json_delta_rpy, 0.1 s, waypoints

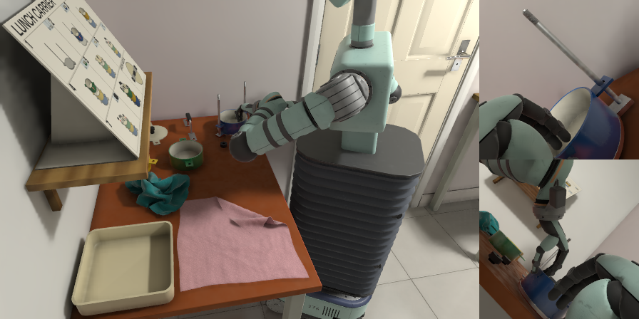R 302 -174 42, 59 41 -70, 58 39 72, 22, tips 13 22 105, 18 56 106, 4 56 105. L 425 -75 59, 32 -13 -94, -87 35 -34, 19, tips 13 -24 104, 18 -55 105, 4 -56 105. Base. Camera 63 1074 753, 25 -76 -59, -95 -32 1

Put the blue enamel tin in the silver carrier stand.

{"right": {"position": {"x": -0.1, "y": -0.2, "z": 0.0}, "rotation": {"roll": -0.1, "pitch": -0.2, "yaw": 0.0}, "grip": 0.28, "thumb": {"thumb_x": -0.1, "thumb_y": 0.1, "thumb_z": 0.0}, "index": {"index_x": -0.9, "index_y": 0.0, "index_z": -0.6}, "middle": {"middle_x": 0.0, "middle_y": -0.3, "middle_z": -0.5}}, "left": {"position": {"x": -0.3, "y": 0.0, "z": -19.0}, "rotation": {"roll": 0.5, "pitch": 0.0, "yaw": 0.0}, "grip": 0.26, "thumb": {"thumb_x": -0.2, "thumb_y": 1.1, "thumb_z": 0.4}, "index": {"index_x": 0.0, "index_y": -1.1, "index_z": 0.2}, "middle": {"middle_x": 0.0, "middle_y": 0.1, "middle_z": 0.2}}, "base": {"forward": 0.1, "left": -0.1, "turn_left": 0.0}}
